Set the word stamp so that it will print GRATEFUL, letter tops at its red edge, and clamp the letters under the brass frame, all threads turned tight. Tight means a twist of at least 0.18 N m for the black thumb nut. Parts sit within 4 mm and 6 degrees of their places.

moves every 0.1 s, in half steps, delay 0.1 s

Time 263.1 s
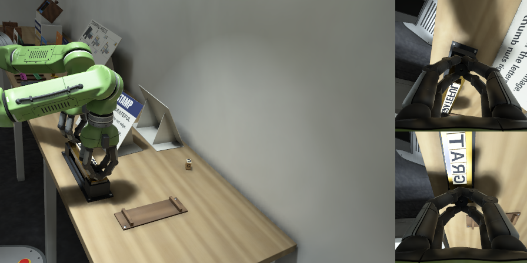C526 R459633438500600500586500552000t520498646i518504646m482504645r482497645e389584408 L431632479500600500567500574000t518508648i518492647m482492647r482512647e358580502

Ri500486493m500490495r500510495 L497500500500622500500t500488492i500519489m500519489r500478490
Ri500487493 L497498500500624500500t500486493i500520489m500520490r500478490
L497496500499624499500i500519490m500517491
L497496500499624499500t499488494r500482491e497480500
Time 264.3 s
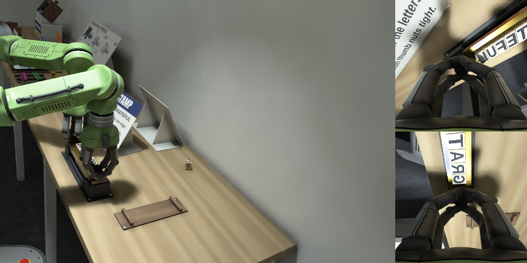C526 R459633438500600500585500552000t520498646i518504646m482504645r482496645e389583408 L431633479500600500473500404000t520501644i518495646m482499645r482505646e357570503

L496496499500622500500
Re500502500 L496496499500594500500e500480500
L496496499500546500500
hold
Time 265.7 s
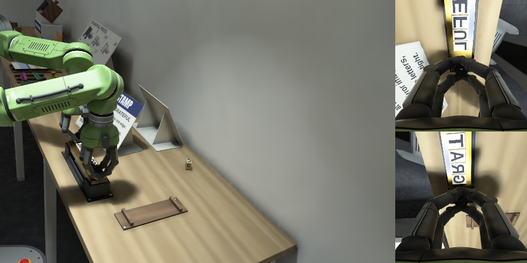C526 R459633438500600500585500552000t520498646i518504646m482504645r482496645e389583408 L431633479500600501414501448000t520501644i518495646m482498645r482505646e357567503

Rt499503497i500492495m500495497r500506497 Lt499496497i500513493m500510494r500488493
Rt499493500i500504499m500505500r500495500 Lt499507501i500500498m500496499r500501498
Rt499485501i500513501m500513502r500487502 L496496499t499515502i500489501m500485502r500511501
Rt499484501i500516502m500515502r500486501 Lt499517503i500486502m500482503r500514502
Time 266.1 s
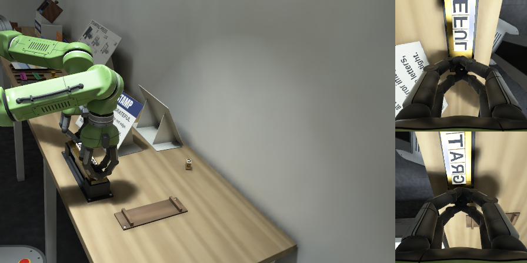C526 R459633438500600500585500552000t520497645i518504645m482504644r482495645e389583408 L431633479500600500415500448000t520502644i518495645m482498644r482505645e357567503

Rt499486501i500516502m500515502r500486502 Lt499516502i500486502m500482503r500515502
Rt499495500i500511501r500494500 Lt499506501i500490501m500487502r500508501
Rt500500501i500502500m500502500r500499500 Lt499500500i500497500m500497500r500502500
Rt500502500i500498500m500498500r500502500 Lt500497500i500501500m500502500r500499500
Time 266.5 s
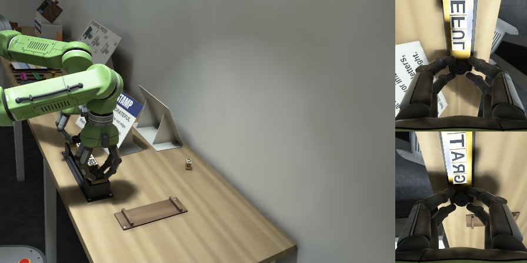C526 R459632438500600500585500552024t518480646i518520647m482520646r482480647e389583408 L431632479500600500415500448024t519521646i518480647m482480647r482519647e357567503

Rt500502500i500496500 Li500503500m500504500r500498500
Li500503500
Rt500501500r500501500 Lt500499500m500502500
Rt500501500i500499500m500498500r500501500 Lr500499500
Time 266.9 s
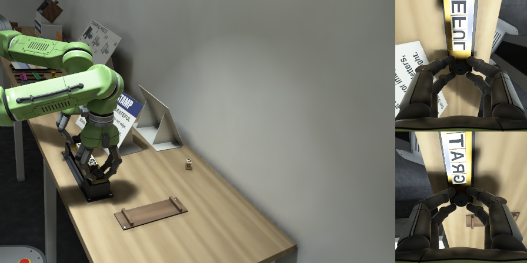C526 R459632438500600500585500552020t518482646i518518647m482518646r482482647e389583408 L431632479500600500415500448020t518518646i518482647m482481647r482518647e357567503

R497498500t500501500m500499500r500501500 Li500501500m500502500r500499500
Rm500499500
hold
R499496499500498500500 L499498499500498500500
R499490499500486500500 L499490499500486500500
R497484500500468500500 L497484500500468500500
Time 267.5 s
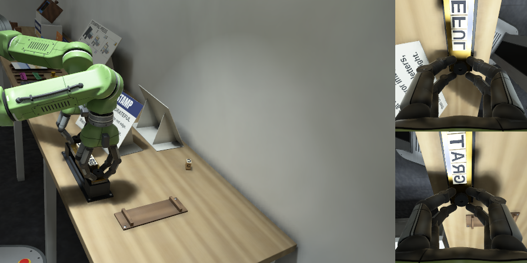C526 R459632438500600500585500552018t518483646i518517647m482517646r482483647e389583408 L431632479500600500415500447018t518517646i518483647m482484647r482517647e357567503

R497482500500434500500 L499482501500434500500
R497484500500402500500 L499484501500402500500
R499490499499386501500 L500488500500386500500
R499496499499382501500 L499496499500382500500
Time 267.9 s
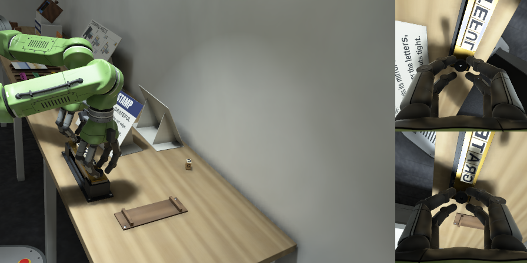C526 R459629438500600500556500583018t518483646i518517647m482517646r482483647e389581408 L431629479500600500444500417018t518517646i518483647m482484647r482517647e357568503

R499498501500382500500 L499500499501382499500
R499500501500382500500 L497500500500382500500
R499498499500382500500 L497498500500382500500
R497498500500380500500 L497498500500382500500
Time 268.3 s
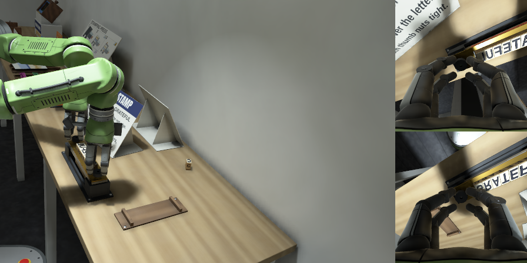C526 R459629438500600500476500597018t518483646i518517647m482517646r482483647e389578408 L431629479500600500524500403018t518517646i518483647m482484647r482517647e357571503

R497498500500382500500 L499498499500382500500
R497500500500382500500 L499500499500382500500
R499498499500382500500e499480499 L499500499501382501500
R499500499500382500500 L499500499501382501500
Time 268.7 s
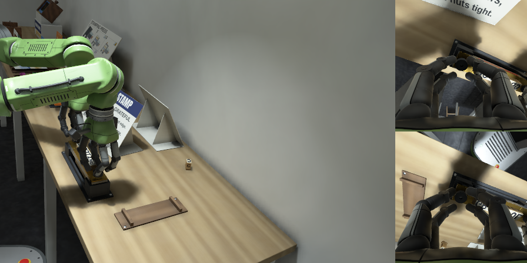C526 R459629438500600500407500538018t518483646i518517647m482517646r482483647e388575407 L431629479500600500593500462018t518517646i518483647m482484647r482517647e358575502

R500498500500382500500 L500498500500382500500
R497500500500380500500 L497500500500380500500
R497498500500382500500 L497498500500380500500
R497500500500386500500 L497502500500386500500
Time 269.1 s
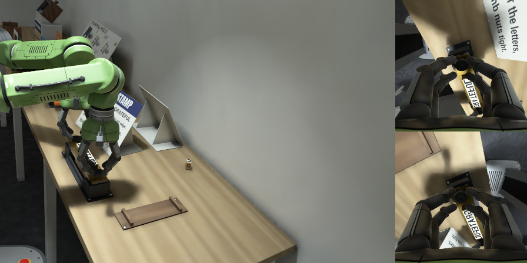C526 R459629438500600500406500466018t518483646i518517647m482517646r482483647e388572407 L431629479500600500594500534018t518517646i518483647m482484647r482517647e358578502

R499510499500422500500 L499510499500424500500
R499520499t500502500i500497500m500498500r500502500 L499520499500468500500t500498501i500503500m500503500r500497500
R499518499t500505500i500495500m500495500r500505500 L499518499t500496501i500506500m500506500r500494500
R499510501501500499500i500494500 L500512500t500495500
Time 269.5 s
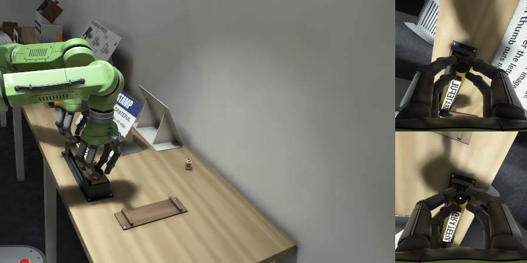C526 R459631438500600499438499422017t518484646i518517647m482516646r482483647e388571407 L431631479500600500562500578017t518517647i518484647m482484647r482517647e358580502

R499504501t500505500i500494500m500495500r500505500 L499504501t500494500i500506500m500506500r500494500
Rt500505500i500494500m500495500r500505500 Lt500494500i500506500m500506500r500494500
Rt500505500i500494500m500495500r500505500 Lt500494500i500506500m500506500r500494500
R499498499500506500500t500505500i500497500m500495500r500505500 L497500500500506500500t500494499i500506499m500501499r500493499
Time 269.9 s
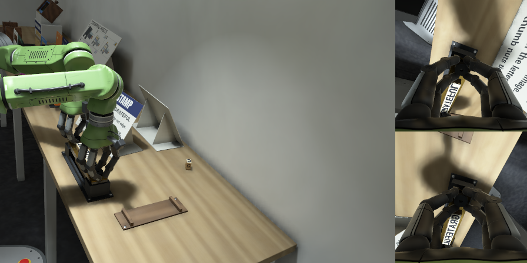C526 R459632438500600500438500422004t518490647i518510647m482510647r482490647e388572407 L431632479500600500562500578002t518510647i518491647m482491648r482510648e358581502

R499500499500544500500t500505500i500499499m500495500r500501500 L497500500500544500500t500495497i500507497m500509496r500491496
R497500500500590500500t500503498i500493497m500495498r500505498 L496500499500588500500t500491495i500512493m500515492r500485492
R496500499500616500500t500507496i500487494m500489494r500511494 L496500499500616500500t500491494i500514492m500517492r500484491
R499500499500622500500t500511494i500481491m500483491r500518491 L499498499501624499500t500490495i500515492m500517492r500483491
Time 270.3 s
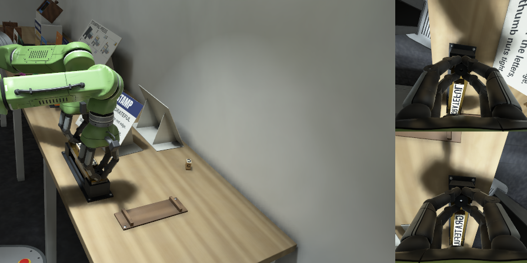C526 R459632438500600500417500444000t519493647i518508647m482508647r482491647e388573407 L431632479500600500582500557000t519507646i518494647m482493647r482508647e358580502

R499498499500624500500t500513493i500480490m500481490r500519490 L499498499501624499500t500488494i500518491m500518491r500481490
R499496499500626500500i500481490r500518491 L497496500500624500500i500518490m500518490r500480490
R499496499500624500500t499513494r500517491e501506501 L497496500500624500500e500492500
R500496500499622499500 L500498500500624500500
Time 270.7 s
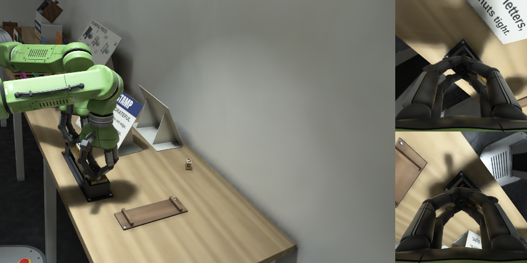C526 R458633438500600500404500527000t519494646i518504646m482506646r482495645e388576407 L431633479500600500596500474000t519505645i518494646m482496646r482507646e358577503

R499496499499624499500 L499498499499624499500
R499496499500624500500 L499496499499624499500
R499498499500624500500 L499496499500624500500m500515492
R499498499500624500500 L499496499500624500500
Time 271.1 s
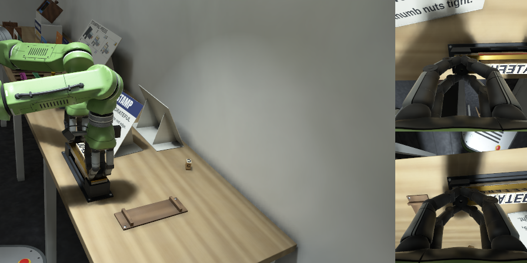C526 R459633438500600499458500591000t519494646i518505646m482506646r482495645e388578407 L431633480500600500542500409000t520505645i518494646m482498644r482505646e357575503

R499496499501624499500 L499498499500624500500
R499496499501624499500 L497498497500624500500
R499496499500624500500 L497498497500624500500i500519490
R497496500500618500500 L497496497500618500500
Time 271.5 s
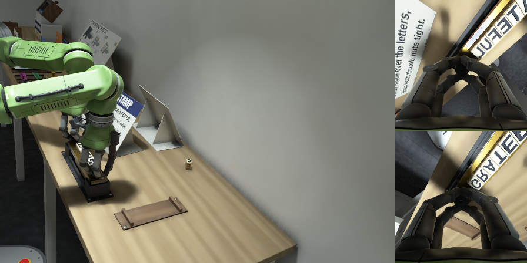C526 R459633438500600500543500590000t519494646i518505646m482506646r482495645e388581407 L431633480500600501457501410000t520505645i518494646m482498644r482505646e357572503

R497498500500580500500 L496498499500580500500t499489495
R497498500500534500500 L496498499499534501500
Rt500511495i500484492m500485493r500515493
Rt500509496i500487494m500488494r500512495 L496498499500500500500
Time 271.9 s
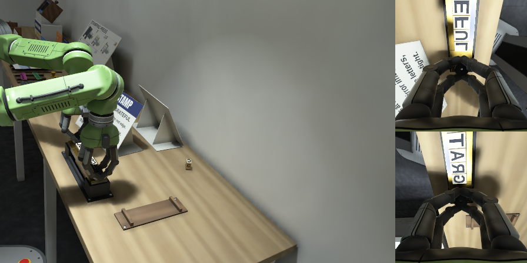C526 R459633438500600500585500552000t519494646i518504646m482506646r482495645e389583408 L431633479500600500415500448000t520505645i518494646m482498644r482504645e357570503

hold
Rr500512494
Rm500487494
R497496500
hold
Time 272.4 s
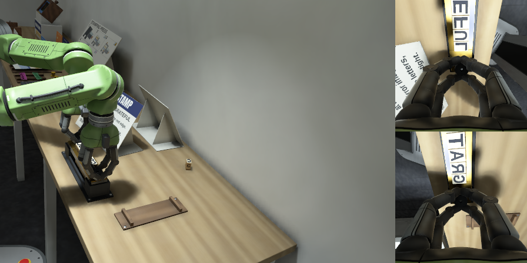C526 R459633438500600500585500552000t519493646i518505646m482506646r482494646e389583408 L431633479500600500414500448000t520505646i518494646m482498645r482504645e357570503

hold
hold
Rt499505497i500492496m500492496r500508496 Lt499493496i500514493m500509495r500489494
Rt499497499i500502499m500502499r500498499 Lt499503499i500501498m500497499r500501498
Rt499491500i500510500m500509500r500490500 Lt499510501i500491501m500487502r500511501
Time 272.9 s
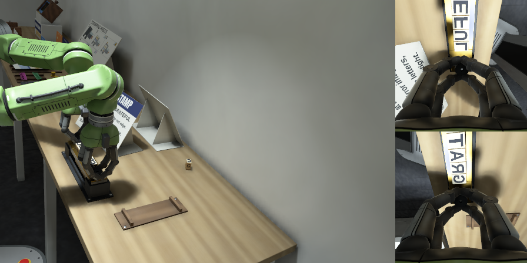C526 R459632438500600500585500553000t519493646i518505646m482506646r482494646e389583408 L431633479500600500414500448000t520505646i518493646m482498644r482504645e357570503

Rt500491501i500512501m500510501r500489501 Lt499512502i500490501m500485503r500513502
Rt500492501i500513501m500510501r500489501 Lt499512502i500490501m500484503r500514502
Rt500497500i500508501m500505501r500493501 Lt499506500i500494500m500489501
Ri500502500m500501500r500498500 Lt500501500i500498500m500497500r500502500
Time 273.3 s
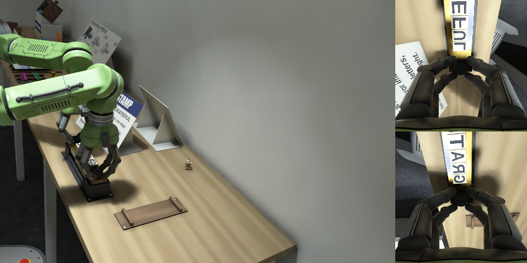C526 R458632438500600500585500553017t519483647i518516646m482516646r482483646e389583408 L431632479500600500415500448018t519518647i518484647m482483647r482517647e357570503

Ri500499500r500501500 Lt500498500m500501500r500499500
Li500501500m500503500r500498500
hold
L499498499
R497496500 L499496499500498500500
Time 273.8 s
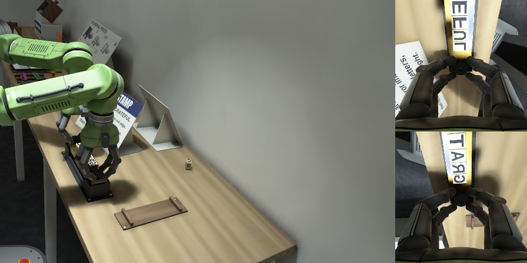C526 R459632438500600500585500552018t518483646i518517646m482517646r482483646e389583408 L431632479500600500415500448018t518517647i518483646m482483647r482517647e357570503

R497490500500486500500 L497490500500486500500
R499484499500468500500 L497484500500468500500
R499482499500434500500 L499482501500434500500
R497484500500404500500 L500484500500402500500
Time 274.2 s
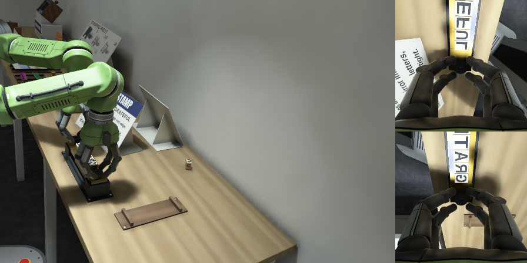C526 R458631438500600500579500561017t518483646i518517646m482517646r482483646e389582408 L431631479500600500421500439018t518516647i518483646m482483647r482517647e357570503

R497490500500386500500 L499490499500386500500
R497494500500382500500 L499494499500384500500
R499498499500382500500 L497498500500382500500
R499500499500382500500 L499498499501382499500
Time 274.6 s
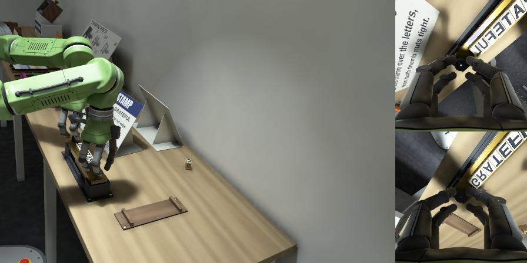C526 R458628438500600500517500598017t518483646i518517646m482517646r482483646e389579408 L431629479500600500483500402018t518516647i518483646m482483647r482517647e358573503

R500498500500380500500 L497500500501380501500
R499498501500382500500 L499500499500382500500
R499498501500380500500 L499500501500380500500
R497500500500382500500 L497498500500382500500
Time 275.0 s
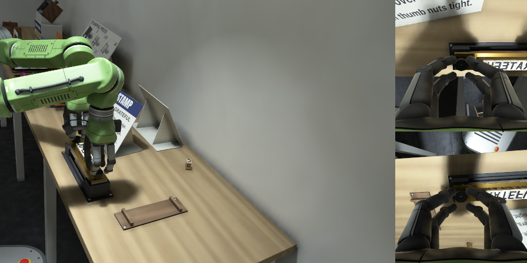C526 R459628438500600500439500579017t518483646i518517646m482517646r482483646e389577408 L431629479500600500562500421018t518516647i518483646m482483647r482517647e358576502

R497500500500382500500 L499498499500382500500
R499498499500382500500 L499500499500382500500
R499498499500380500500 L500500500500382500500
R499498499500382500500 L497498500500382500500
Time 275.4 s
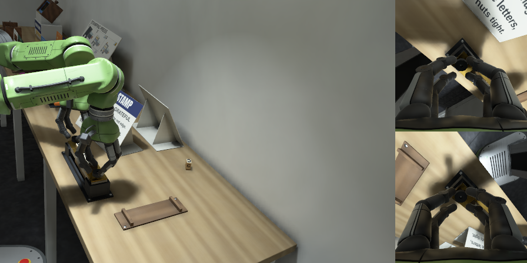C526 R458629438500600500400500507017t518483646i518517646m482517646r482483646e388574407 L431629479500600500600500493018t518516647i518483646m482483647r482517647e358579502

R497500500500382500500 L497498500501382501500
R497500500500386500500 L499500499501386501500
R497508500500422500500 L499510499500422500500
R499518499t500502500i500498500m500498500r500502500 L499520499t500497500i500502500m500502500r500498500
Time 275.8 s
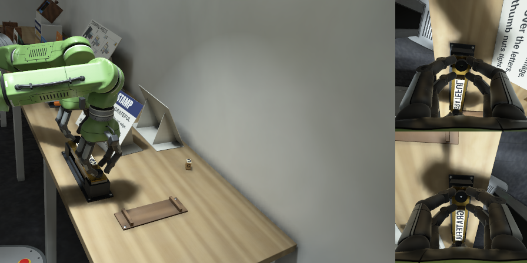C526 R458629438500600499427499431017t518483646i518517646m482517646r482483646e388571407 L431629479500600500573500569018t518516647i518483646m482483647r482517647e359582502

R499520499t500504500i500496500m500495500r500504500 L497520500500494500500t500494500i500505500m500505500r500495500
R500512500501500499500t500504500i500496500r500504500 L499512501m500505500
R497504500t500504500i500495500m500495500r500505500 Lt500494500i500505500m500505500r500495500
Rt500504500i500495500m500495500r500505500 Lt500494500i500505500m500505500r500495500
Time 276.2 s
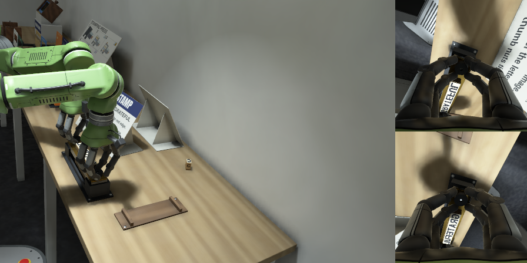C526 R459632438500600499438499422011t518486646i518514646m482513647r482486646e388572407 L431632479500600500562500579009t518512647i518487647m482487647r482513647e359583502

Rt500504500i500495500m500495500r500505500 Lt500494500i500505500m500505500r500495500
R497500500500506500500t500504500i500495500m500495500r500505500 L499500499500506500500t500500499i500505500m500503500r500495500
R497500500500544500500t500505500i500499500m500495500r500501500 L499500499500542500500i500505500m500500499r500494500
R499500499500590500500t500505500m500495500 L499500499500586500500t500495498i500504498m500506498r500495498
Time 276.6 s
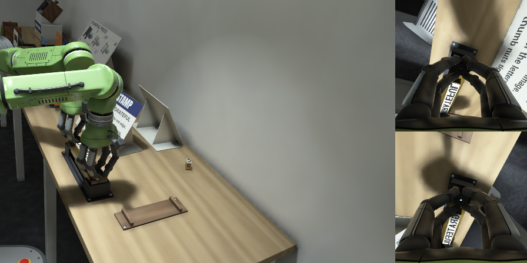C526 R458632438500600500437500422004t518490647i518510647m482509647r482490647e388572407 L431632479500600500563500578000t519508647i518491647m482490647r482510647e359583502

R499500499500618500500t500502499i500497499m500497499r500503499 L497500500500612500500t500489496i500511494m500513494r500488494
R497500500500622500500t500506496i500489495m500490494r500511495 L497498500500618500500t500484494i500517490m500519491r500482490
R499500499500624500500t500511493i500482491m500483490r500518491 L497498500500620500500t500486493i500519490m500519490r500481489
R500498500500624500500t500513493i500480490m500480489r500520490 L497498500500618500500
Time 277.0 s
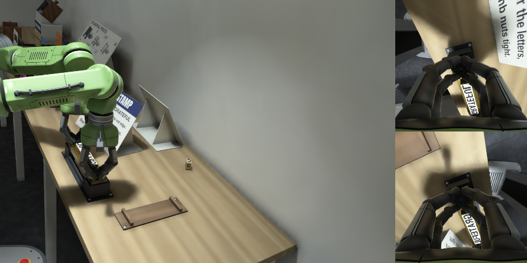C526 R458632438500600500401500483000t519492647i518507646m482507647r482492646e388575407 L431633479500600500598500520000t519505646i518493646m482494646r482507647e358581502

R500496500499624499500i500482491 L497496500499618499500
R499496499499624499500 L497496500499620499500
R499496499500624500500 L497498500500620500500m500513493r500485492
R499498499500624500500 L499498499500618500500
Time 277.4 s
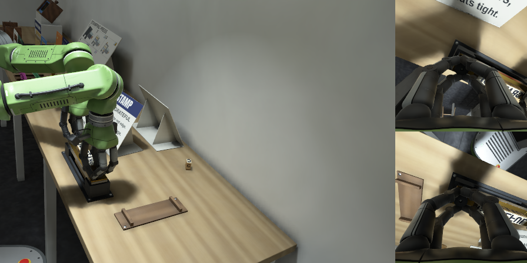C526 R458632438500600499424500565000t519494645i518505645m482506646r482495645e388578407 L431633479500600500580500440000t520504646i518493646m482498644r482505645e358579503

R499498499500624500500 L499496499500618500500
R499496499500624500500 L499496499499618499500
R497496500500624500500 L499496499500618500500
R496496499500624500500 L499498499500618500500
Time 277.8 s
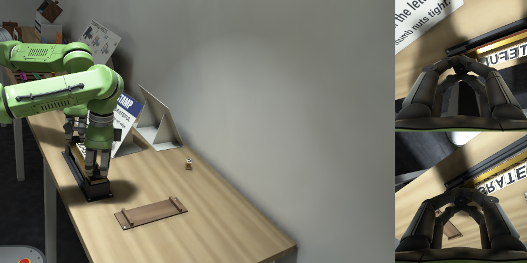C526 R459633438500600500512500599000t519494645i518505645m482506646r482495645e389582408 L431633479500600500499500400000t520503645i518493646m482498644r482504645e357576503

R496496499500624500500 L499498499500620500500
R496498499500618500500 L499496499499614501500
R497498500500580500500 L496496499500578500500
R497496500500534500500
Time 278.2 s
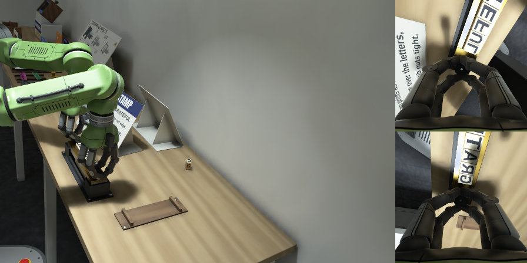C526 R459633438500600500576501565000t519494645i518505645m482506646r482495645e389583408 L431633479500600500433500426000t520503645i518493646m482498644r482504645e357573503

Rt499510496i500486493m500484492r500515493e496482499 L496498499500506500500
Rt499508497i500489495m500487494r500512495
R497498500
Rr500512494
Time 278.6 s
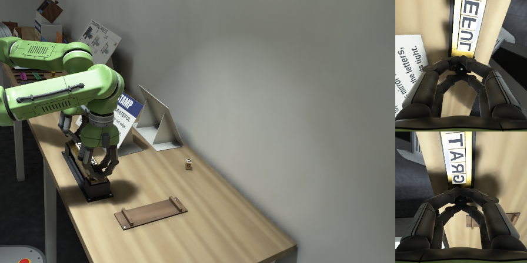C526 R459632438500600500585501552000t519493646i518505645m482506646r482494646e389583408 L431633479500600500423500436000t520503645i518493646m482498644r482504645e357573503

Rt499504498i500493497m500491496r500508496 Lt499493496i500513493m500508495r500491495
Rt500497500i500503500m500501499r500498499 Lt499504500i500502498m500496500r500502500
Rt500491501i500510501m500509500r500490501 Lt499512501i500493500m500487502r500511502
Rt500491501i500512501m500510500r500489501 Lt499513501i500492501m500485503r500513502
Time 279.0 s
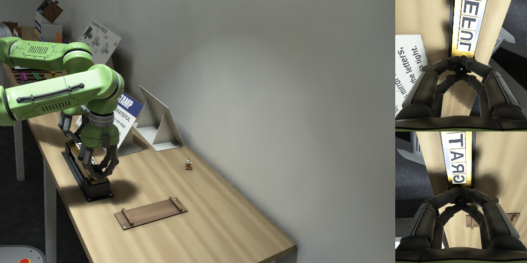C526 R459632438500600500585501553000t519492646i518505646m482507646r482494646e389583408 L431633479500600500423500436000t520504645i518492646m482497644r482504644e357573503

Rt499492501i500512501m500510501r500489501 Lt499513501i500492501m500485503r500514502
Rt499497500 Lt499505501i500494501m500490502r500508501
Ri500502500m500502500r500499500 L500500500t499501500i500498500m500498500r500502500
Ri500499500 Lt500498500r500499500
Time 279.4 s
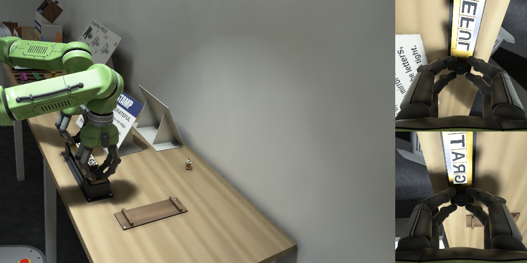C526 R458632438500600500585501553018t518483647i518517646m482517647r482483647e389583408 L430632479500600500423500436019t519518646i518484647m482482647r482518647e357573503

Rm500499500 Lm500503500
L497498500m500502500
R497496500 Lr500499500
L497496500
